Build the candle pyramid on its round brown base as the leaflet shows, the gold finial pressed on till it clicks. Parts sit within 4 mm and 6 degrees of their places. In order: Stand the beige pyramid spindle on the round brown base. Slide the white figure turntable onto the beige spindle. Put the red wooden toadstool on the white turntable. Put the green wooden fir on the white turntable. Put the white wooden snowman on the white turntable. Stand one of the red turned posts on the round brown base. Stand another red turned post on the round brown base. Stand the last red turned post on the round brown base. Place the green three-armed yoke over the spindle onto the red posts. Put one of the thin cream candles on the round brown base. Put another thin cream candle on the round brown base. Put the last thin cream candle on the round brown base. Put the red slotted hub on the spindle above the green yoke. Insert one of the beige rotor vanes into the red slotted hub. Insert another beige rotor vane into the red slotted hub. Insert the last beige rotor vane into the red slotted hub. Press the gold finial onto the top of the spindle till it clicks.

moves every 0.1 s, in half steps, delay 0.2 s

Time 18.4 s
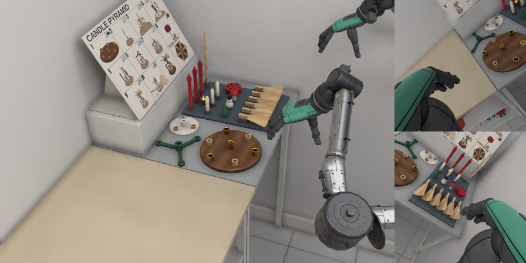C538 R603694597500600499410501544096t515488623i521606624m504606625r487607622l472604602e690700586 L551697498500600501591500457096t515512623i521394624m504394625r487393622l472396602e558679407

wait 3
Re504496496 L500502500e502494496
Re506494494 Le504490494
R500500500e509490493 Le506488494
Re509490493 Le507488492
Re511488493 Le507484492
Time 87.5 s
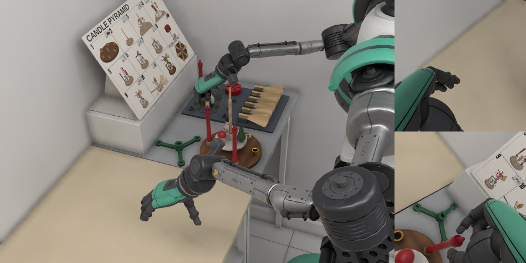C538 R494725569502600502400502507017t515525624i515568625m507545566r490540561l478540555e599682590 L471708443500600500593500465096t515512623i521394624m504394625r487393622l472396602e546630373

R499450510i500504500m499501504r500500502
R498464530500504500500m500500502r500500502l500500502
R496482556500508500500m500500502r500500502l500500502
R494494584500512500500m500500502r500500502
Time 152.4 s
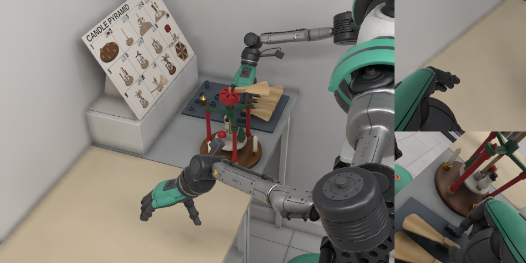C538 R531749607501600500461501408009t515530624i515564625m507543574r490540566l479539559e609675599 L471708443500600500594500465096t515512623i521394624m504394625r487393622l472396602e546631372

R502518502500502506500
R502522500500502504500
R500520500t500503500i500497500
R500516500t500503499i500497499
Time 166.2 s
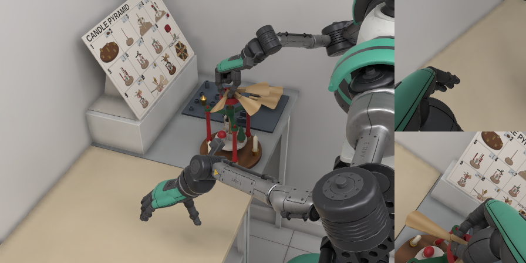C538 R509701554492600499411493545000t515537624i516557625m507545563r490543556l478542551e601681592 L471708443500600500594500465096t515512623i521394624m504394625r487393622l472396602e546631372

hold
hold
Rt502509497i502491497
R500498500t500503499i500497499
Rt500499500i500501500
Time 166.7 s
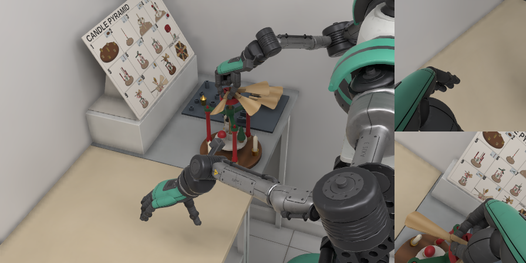C538 R509702554492600499411493545000t515537624i516557625m507545563r490543556l478542551e601681592 L471708443500600500593500465096t515512623i521394624m504394625r487393622l472396602e546631372

R500498500t500499500
R500498500t500498500i500502500
Rt500498500i500502500
R500498500t500497500i499503500
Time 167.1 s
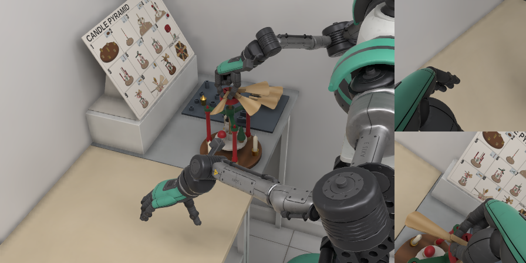C538 R509702554492600499411493545003t515534624i516559625m507545563r490543556l478542551e601681592 L471708443500600500593500465096t515512623i521394624m504394625r487393622l472396602e546631372

R500496500m500500502r500499502l500499501
R500484500t500498500m500498504r500498504l500499503
R502472502t500498500i500502500m500499504r500496505l501498506
R503466508500504500500t500498500i500502500m500499507r500498506
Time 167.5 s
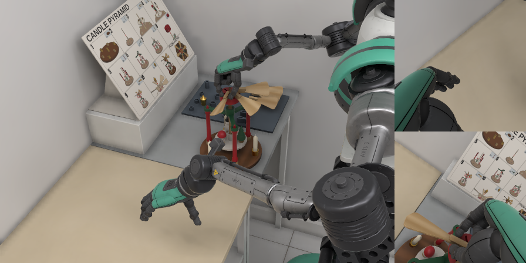C538 R509700554492600499411493545006t515532624i515562625m507544565r490542558l478541552e600681592 L471708443500600500593500465096t515512623i521394624m504394625r487393622l472396602e546631372

R509466519500510498500r500500504l500499502
R517480541500520498500m500501504r500501503l500500502
R528498566500532498500m499500502r500500502
R538512589498544496500m499500502r500500502l501499502
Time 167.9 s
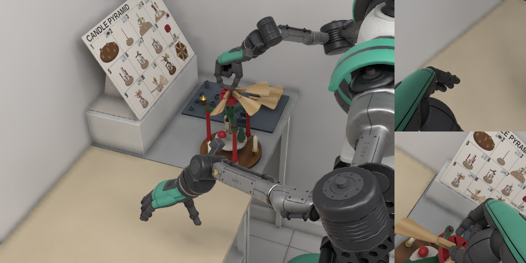C538 R511694559493600500415494552009t515530624i515564625m507543571r490541563l478539556e600679593 L471708443500600500593500465096t515512623i521394624m504394625r487393622l472396602e546631372

R543516603498552496500r500500502l501500502e547486523
R545520609500554496500m500500502
R545526609502554496500
R543536607500554496500
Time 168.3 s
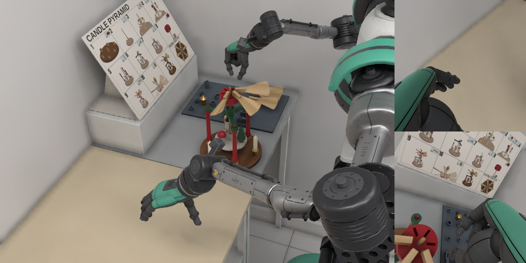C538 R520697580495600501439496579009t515530624i516564625m506543573r490540566l479539559e610677598 L471708443500600500593500465096t515512623i521394624m504394625r487393622l472396602e546631372

R543546603500552496500
R542556599500550496500
R540564595500548498500
R538574591500544498500e522500497
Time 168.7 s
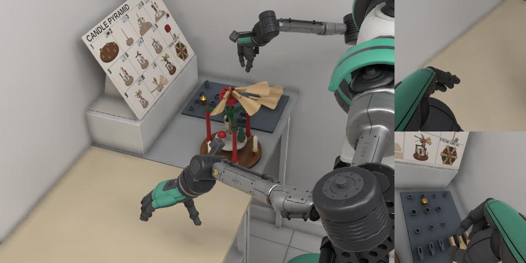C538 R530707602498600502473498596009t515530624i516564625m506543574r490541566l479539559e619676599 L471708443500600500593500465096t515512623i521394624m504394625r487393622l472396602e546631372

R534580586500542498500e514504495
R535582582500542498500e505512490
R535584580498540498500e499516488
R533584580498540498500e491516485
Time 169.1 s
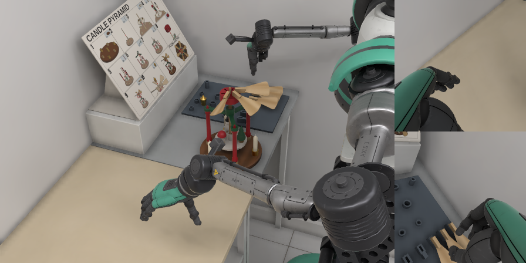C538 R539726623501600501510499600009t515530624i516564625m506543574r490541566l479539559e622677597 L471708443500600500593500465096t515512623i521394624m504394625r487393622l472396602e546631372

R531582576500538498500
R528572568500534500500
R522562554500526500500
R514546531502516500500
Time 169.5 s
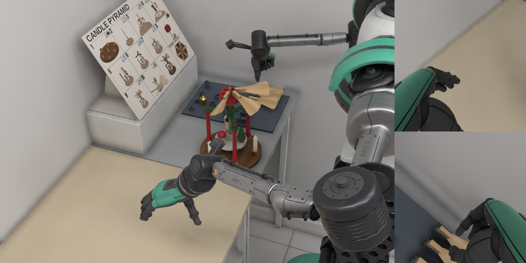C538 R546743639502600499536500593009t515530624i516564625m506543574r490541566l479539559e619680594 L471708443500600500593500465096t515512623i521394624m504394625r487393622l472396602e546630372

R505532512
R500516502500502500500
R498504500
hold
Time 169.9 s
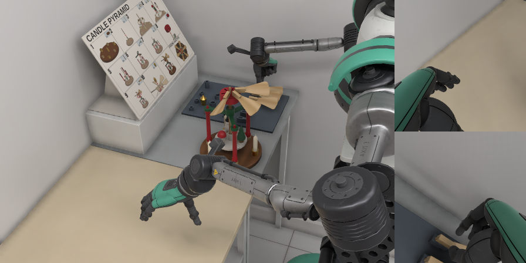C538 R547749642502600499540500591009t515530624i516564625m506543574r490541566l479539559e616682593 L471708443500600500593500465096t515512623i521394624m504394625r487393622l472396602e546630372

R500500500
R500502500
R500510500502500502500
R502518498504500506500
R502522498
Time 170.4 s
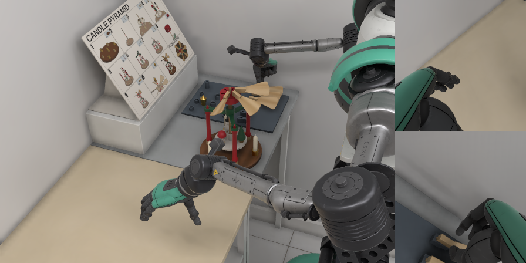C538 R547750642502600500541500591009t515530624i516564625m506543574r490541566l479539559e616682592 L471708443500600500593500465096t515512623i521394624m504394625r487393622l472396602e546630372

R500520500t500502500i500498500
R500514500
R500508500t501507498i501493498m500500498r500500498l500500499
R500506500t500503500i500496500m500501500r500499500l500500501
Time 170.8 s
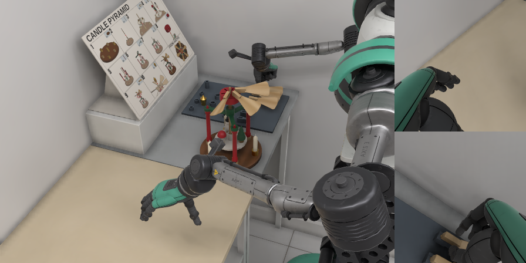C538 R547754642499600501541500591007t515531624i516563625m506543574r490541566l479539559e616684591 L471708443500600500594500465096t515512623i521394624m504394625r487393622l472396602e546630372

R500504500t500503501i500497501l500500501
Ri499503501m500500501r500500501
Rt500503500
Rt500506500
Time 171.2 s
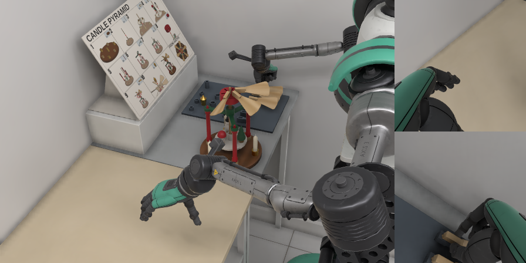C538 R547755642499600501541500591002t515535625i516560626m506544574r490540566l479539560e616684591 L471708443500600500593500465096t515512623i521394624m504394625r487393622l472396602e546630372

Ri500502500
Rt500501500i500499500
Rt501505498i501494499m500500499r500500499l500500499
Rt501510496i502489497m500500497r500500497l500500497
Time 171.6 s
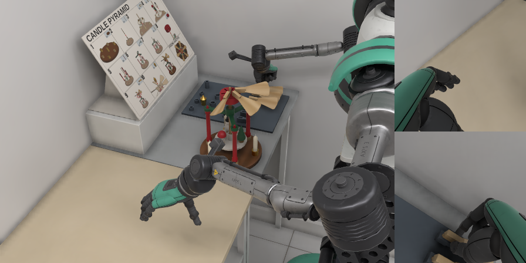C538 R547755641499600501540500591000t515538625i516561626m506544574r490540566l479539560e616684591 L471708443500600500594500465096t515512623i521394624m504394625r487393622l472396602e546630372

Rt501514494i502486495l501500497
Rm500500497r500500497
Rt501514495i502487496m500500497r500500497l501501497
Ri502487496m500500497
Rm500500497r500500497
Rm500500497r500500497l500500498
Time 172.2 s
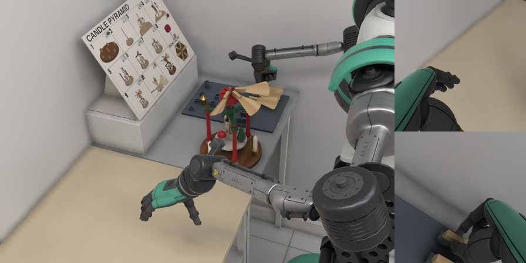C538 R547755642499600501541500591000t515539624i516559625m506544570r490540562l479540556e616684591 L471708443500600500593500465096t515512623i521394624m504394625r487393622l472396602e546630372

hold
Rm500500497r500501497l500500498
hold
R500492500m500500497l500501498
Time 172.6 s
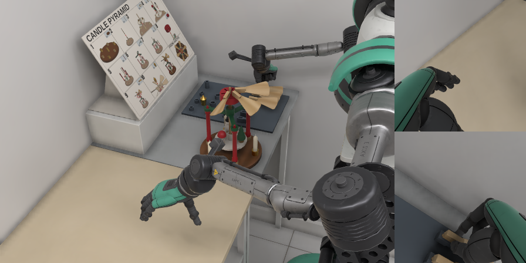C538 R547755642499600501541500591000t515539624i516559625m506544566r491540558l479540553e616684591 L471708443500600500593500465096t515512623i521394624m504394625r487393622l472396602e546630372

R500484500
R500480498i502487495m500501498r499501499
R502480500
R503480508
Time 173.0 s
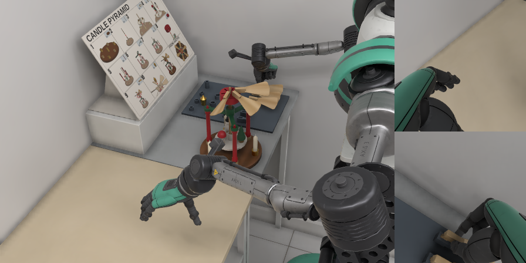C538 R547753641499600501541500591000t515539624i516559625m507544563r490541557l478541551e616683591 L471708443500600500593500465096t515512623i521394624m504394625r487393622l472396602e546630372

R505480512r500502499l500501500
R503476508
R500468500500496500500e513486515
R489454481500480500500
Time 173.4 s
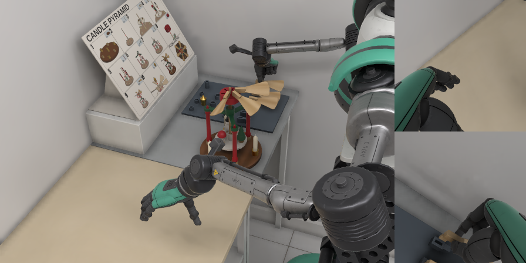C538 R548747643499600501540500592000t515539624i516559625m507545563r490543556l478542551e618682593 L471708443500600500593500465096t515512623i521394624m504394625r487393622l472396602e546630372

R479442460500462498500
R470434442500444496500
R465430429500430496500
R461430423500424498500
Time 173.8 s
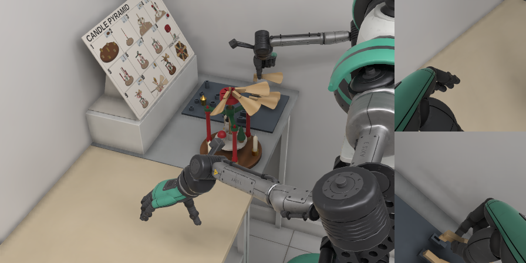C538 R544736636500600501515499599000t515539624i516559625m507545563r490543556l478542551e624677597 L471708443500600500594500465096t515512623i521394624m504394625r487393622l472396602e546631372

R459430423500424498500e526452530
R459432425500424498500e516450531
R459434425500424498500e510454527
R459438425498424498500e505460522
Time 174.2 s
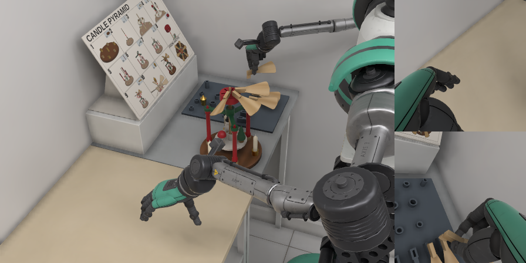C538 R535721620501600503459498591000t515539624i516559625m507545563r490543556l478542551e630667603 L471708443500600500594500465096t515512623i521394624m504394625r487393622l472396602e546631372

R459442425500424498500e497464520
R459448425500424500500
R459452425500424502500
R459456425500424502500
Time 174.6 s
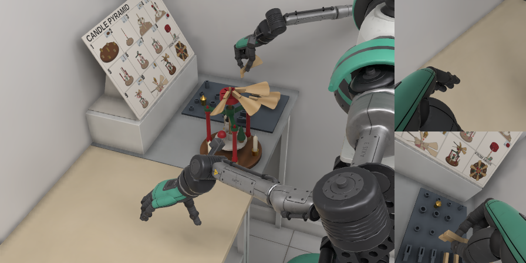C538 R525707601501600504413499549000t515539624i516559625m507545563r490543556l478542551e630660608 L471708443500600500594500465096t515512623i521394624m504394625r487393622l472396602e546631372

R457460427500424500500
R457464427500424500500
R459466427500426502500
R459466425500426502500
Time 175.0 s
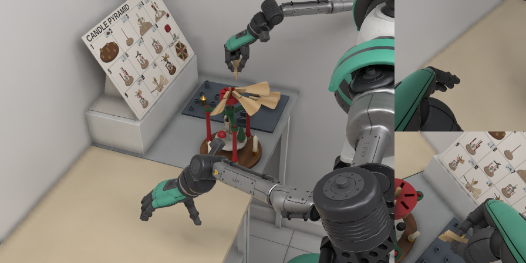C538 R517700587500600505400500501000t515539624i516559625m507545563r490543556l478542551e623661608 L471708443500600500594500465096t515512623i521394624m504394625r487393622l472396602e546631372

R459468429500428502500
R466476442500440502500
R475486456498456502500
R486504475498474500500
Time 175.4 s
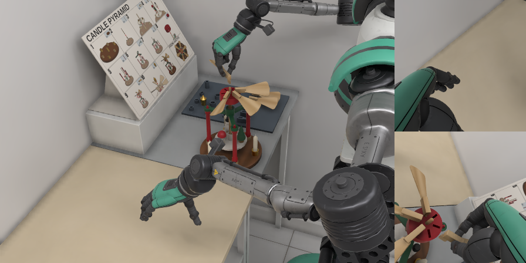C538 R509694572496600505413499451000t515539624i516559625m507545563r490543556l478542551e609665606 L471708443500600500594500465096t515512623i521394624m504394625r487393622l472396602e546631372

R495518490500490500500
R498516498
hold
hold
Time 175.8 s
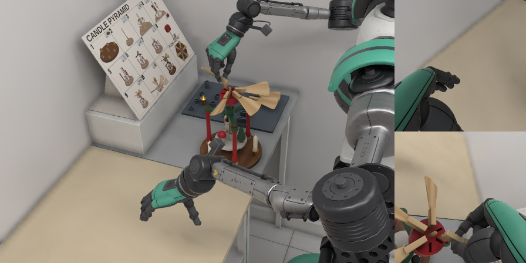C538 R507696569496600504419499441000t515539624i516559625m507545563r490543556l478542551e605666605 L471708443500600500593500465096t515512623i521394624m504394625r487393622l472396602e546631372

hold
R502500502496500504500
R508502505491502509500
R510504507491504511500
R506508504t502513495
